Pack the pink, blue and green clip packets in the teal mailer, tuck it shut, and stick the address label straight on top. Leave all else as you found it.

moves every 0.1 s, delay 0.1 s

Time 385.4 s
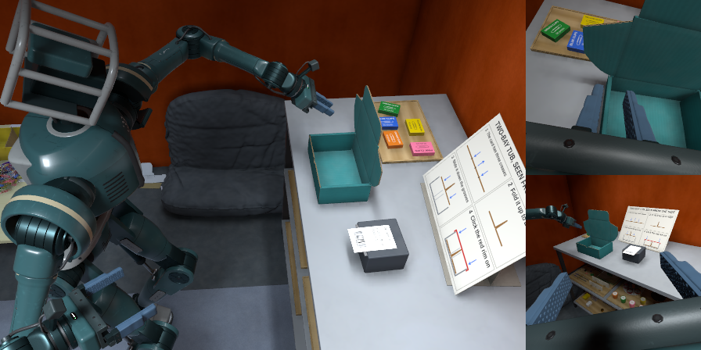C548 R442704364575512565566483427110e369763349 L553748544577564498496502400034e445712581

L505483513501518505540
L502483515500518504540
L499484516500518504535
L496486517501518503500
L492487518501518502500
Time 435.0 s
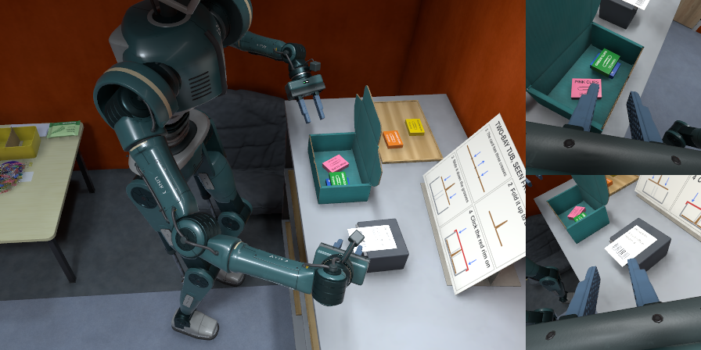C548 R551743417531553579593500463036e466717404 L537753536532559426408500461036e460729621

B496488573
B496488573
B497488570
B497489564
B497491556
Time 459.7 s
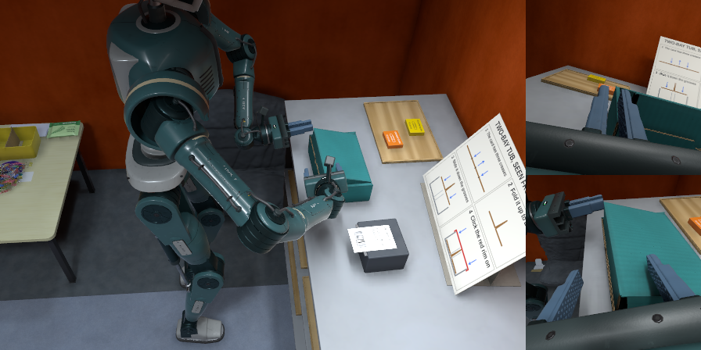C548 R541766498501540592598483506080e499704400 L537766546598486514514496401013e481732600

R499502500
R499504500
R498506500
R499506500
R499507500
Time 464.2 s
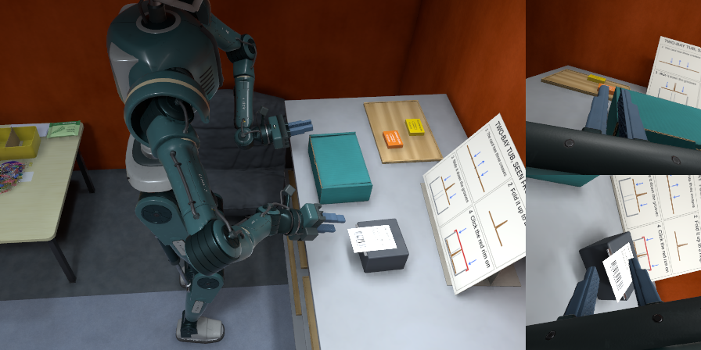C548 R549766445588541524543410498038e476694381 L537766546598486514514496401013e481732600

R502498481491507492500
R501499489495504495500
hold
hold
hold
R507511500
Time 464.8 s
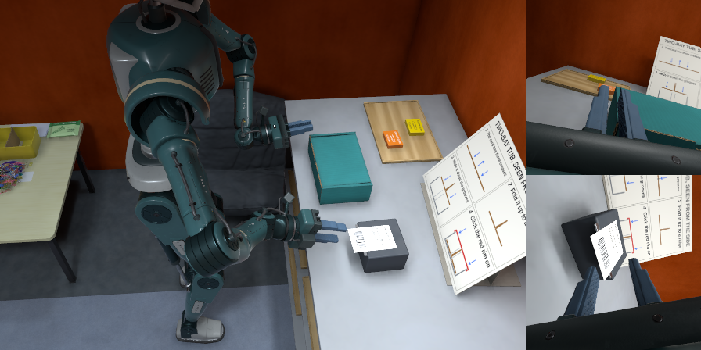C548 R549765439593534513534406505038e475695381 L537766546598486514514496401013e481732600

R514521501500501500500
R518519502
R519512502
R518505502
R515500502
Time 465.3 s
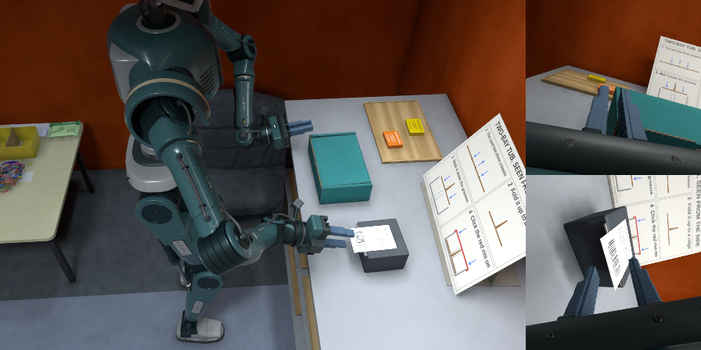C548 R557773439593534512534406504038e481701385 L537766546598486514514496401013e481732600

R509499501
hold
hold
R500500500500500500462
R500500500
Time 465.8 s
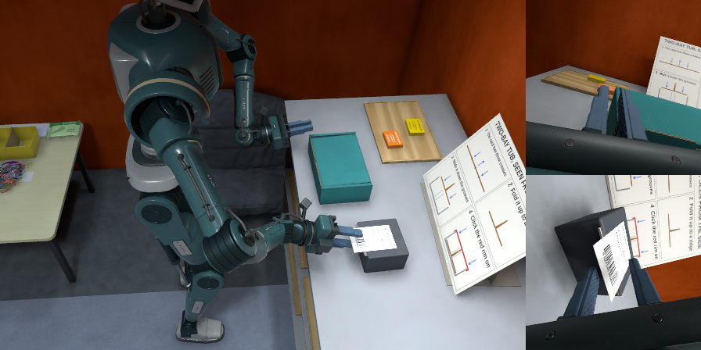C548 R561773440593534512534406504038e483701386 L537766546598486514514496401013e481732600

hold
hold
hold
hold
hold
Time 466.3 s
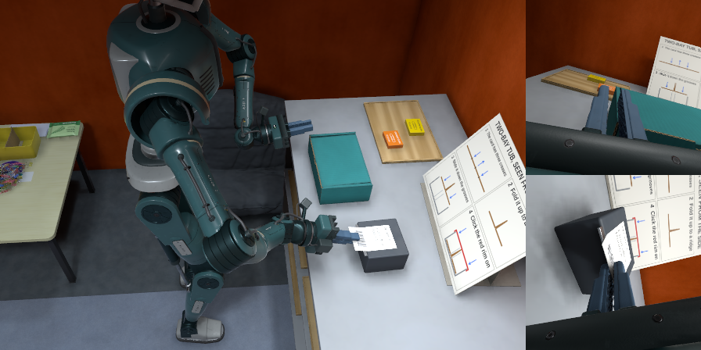C548 R561773440593534512534406504001e483701386 L537766546598486514514496401013e481732600

R499501500500500501500
hold
hold
R499490500 L507497498502506505496
R499479500 L514494495503511509500
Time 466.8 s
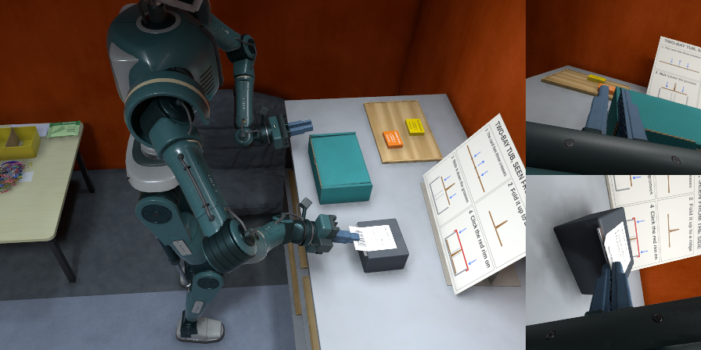C548 R561772440593534512534406504000e483701386 L537766546598486514514496401013e481732600

R499472500 L516493495504513510497
R500473501501500500500 L515495494504514511500
R502474506504500503500 L515496493505515511497
R504476515508501507500 L515497493505515511500
R505478530510502508500 L515497494504514510500
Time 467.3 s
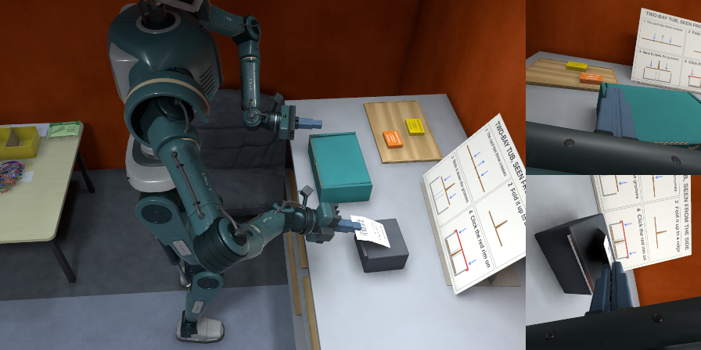C548 R561759441592536513537407502000e479694382 L545764543599506490490504401000e485720611

R506481544510503508500 L515497494504515510500e509472513
R505485551507504508500 L514498493505515510500
R503488553505505506500 L514497494505515510500
R498491553502505505500 L513496494505515510500
R495493553500505503500e540512541 L512495494505515509500
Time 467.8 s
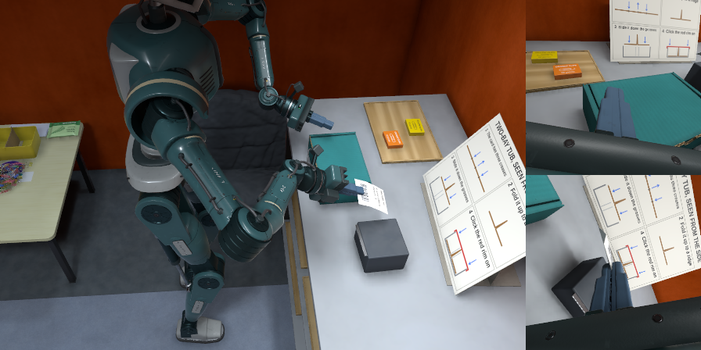C548 R563749467587548512549414484000e497697395 L554762539589528463459508409000e490702619

R492497553498504501500 L512495494505515509500
R489501552497503498500 L511494494505515509500
R485505551496502495500 L510492493505516509500
R483509549495501493500 L510491493505516510500
R482513548493497490500 L509491493505515510500
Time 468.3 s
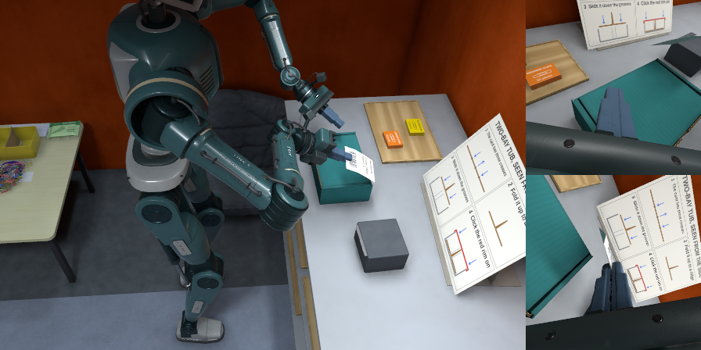C548 R558749493588547505547413485000e511706417 L560759536571544445436507423000e493691620

R483515544492494488500 L508491494506514509500
R486513534492493490500 L507490495506513509500
R490509523493493494500 L506491496505512508500
R495505511496495497500 L503495497503507505500
hold
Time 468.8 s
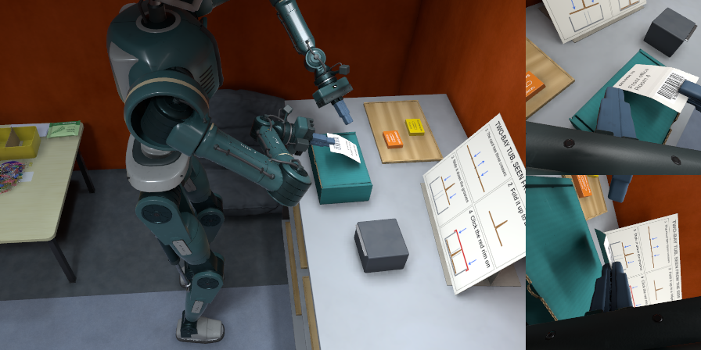C548 R550755514594532508532405501000e514715439 L564754534546560435418501442000e501675615

L500500500
hold
R500501500
R500509500
R500517500 L500501498
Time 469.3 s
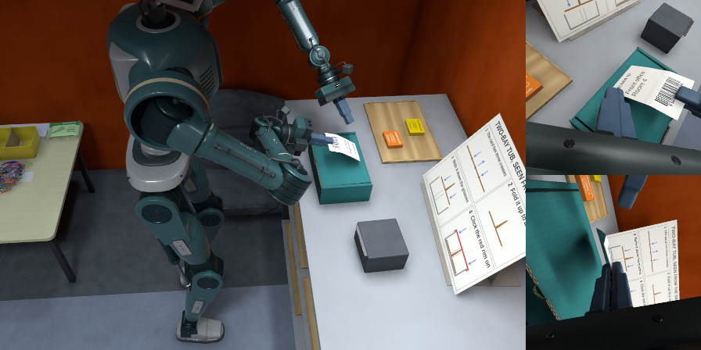C548 R550756515595531510531405503000e514715439 L565754533544562435417500444000e501674614

R499520500500499500500 L501506487
R498519501 L502512475
R497517500 L504518466
R496515500 L505522464
R497513500 L503525475500499500500
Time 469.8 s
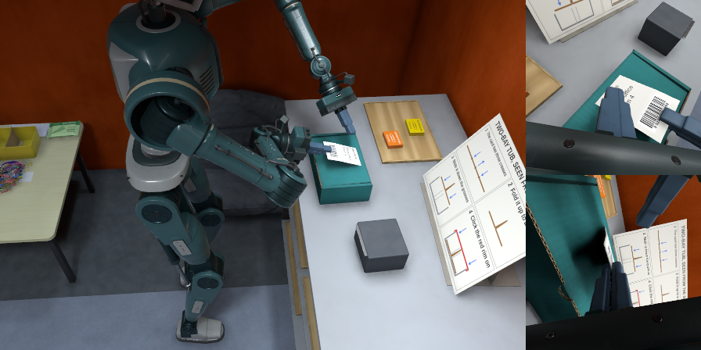C548 R549766515594531510531405503000e511719441 L566759524544562435417500444000e507678606

R497512499 L501525488
R498507500 L500523496
L500520500
L500516501
L500511501
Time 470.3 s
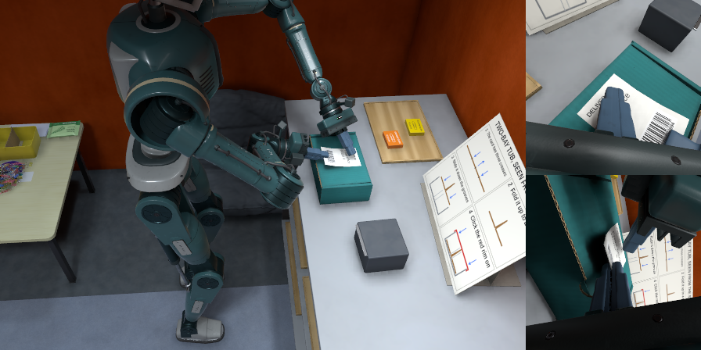C548 R548770515594531511531405503000e510721442 L566772517544562435418500443000e509691599

hold
L498508501
hold
hold
R500500500500500500512
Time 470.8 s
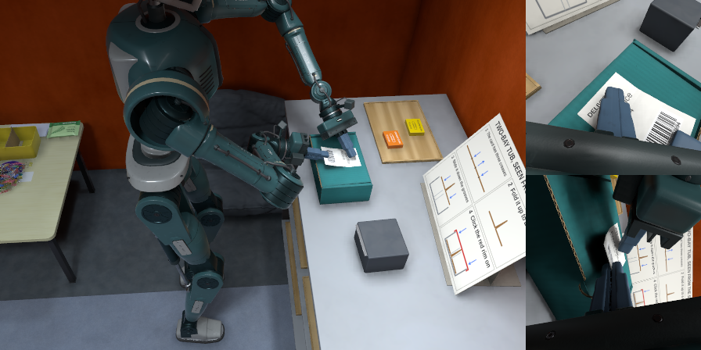C548 R548770515594531511531405504000e510721442 L567773516545560435418500443000e508692600

hold
hold
hold
R498500500
R491499499
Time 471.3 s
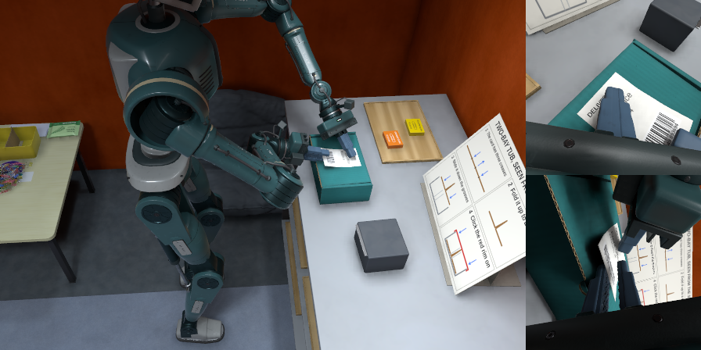C548 R547770515595531511531405503012e510721442 L567773516545560435418500443000e508692600

R483498496
R483496489
R487493479
R492487467
R496483457500500500538 L498506501
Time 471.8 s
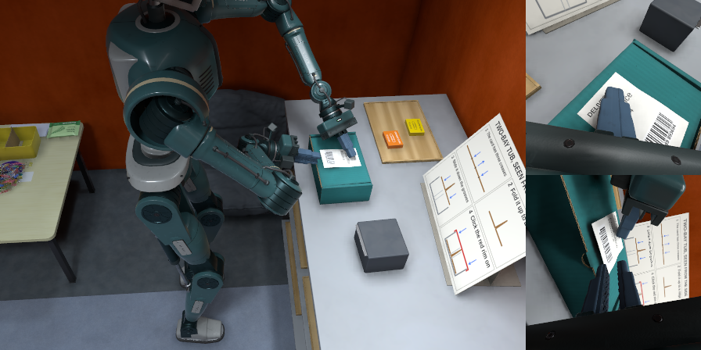C548 R540767508594531511531405504012e509722437 L567773516545560434418500443000e508692600

R498482452 L493499500
R498482454 L488493500
R498486464 L482494498
R498490476 L477501498
R499496488 L484508499
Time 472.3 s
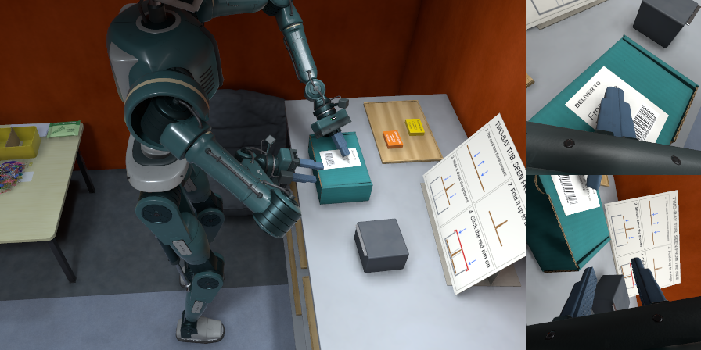C548 R538758484594531511531405504050e506710412 L559771516545562435418500443000e509687601

L494510500
L499507500
L499506501
hold
L498505501
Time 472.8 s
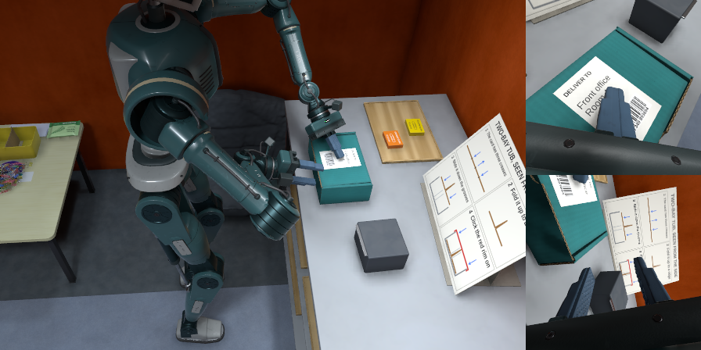C548 R538758483594531511531405504050e505709411 L558773515545561435418500443000e508689601

L493499500
L487493499
L481494497
L477502497
L484509498
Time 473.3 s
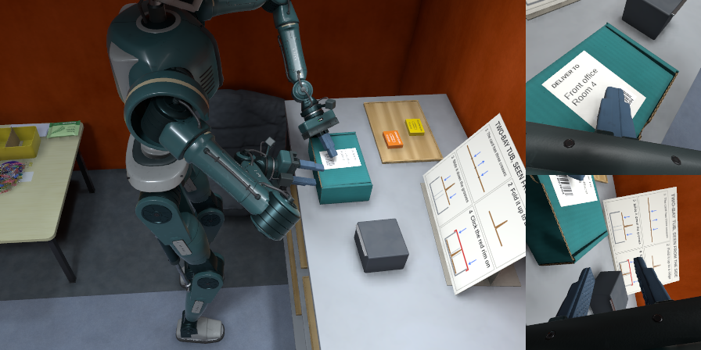C548 R538758483594531511531405504050e505710411 L550772515545562435418500443000e508686602

L494510499
L499507500
hold
L500506501
hold
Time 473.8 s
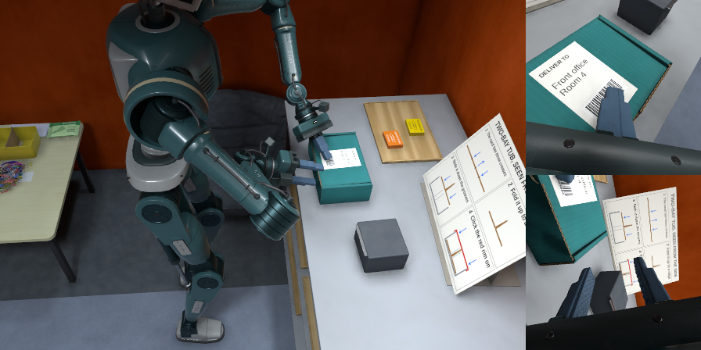C548 R538758483595531511531405504050e505709411 L548773514545561435418500443000e507688603

hold
hold
L499495503
L498483506501500501540
L500473516501500500540
L497473528501500500540
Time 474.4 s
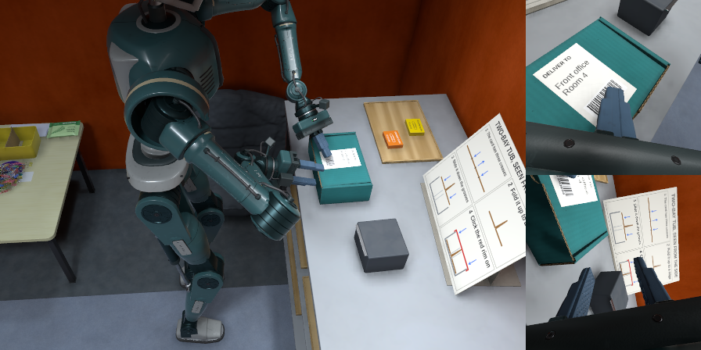C548 R538758483594531511531405504050e506710411 L548768516545561435418500443005e507681605

L496475535500501500540
L496478538500501500540
R500500500 L496480537500500500533
L496482534
L498486526
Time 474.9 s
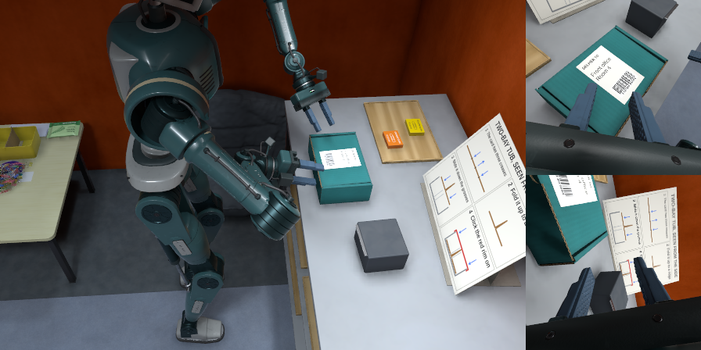C548 R538758483594531511531405504050e506710411 L546756534545562435418500443045e496672619

L499491517
L499496508
hold
hold
hold
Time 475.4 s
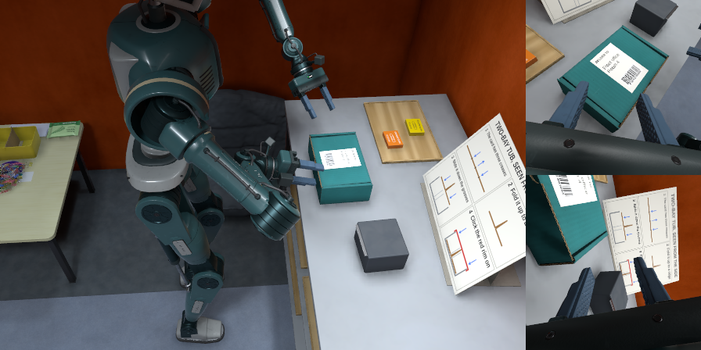C548 R538758483594531511531405504050e505710411 L545752542545562435418500443060e489669625

hold
hold
hold
hold
hold
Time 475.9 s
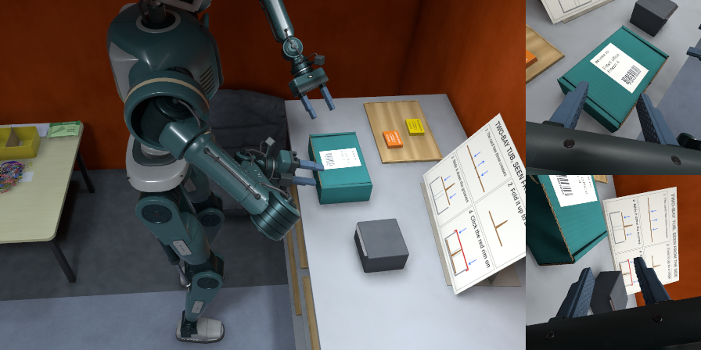C548 R538758483594531511531405504050e505710411 L545752542545562435418500443060e489669625

hold
hold
hold
hold
hold
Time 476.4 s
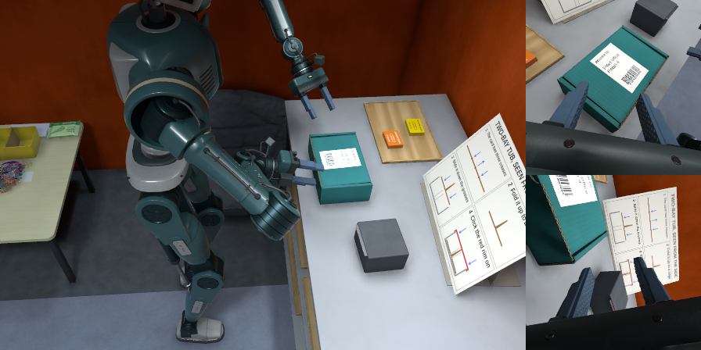C548 R538758483594531511531405504050e505710411 L545752542545562435418500443060e489669625

done
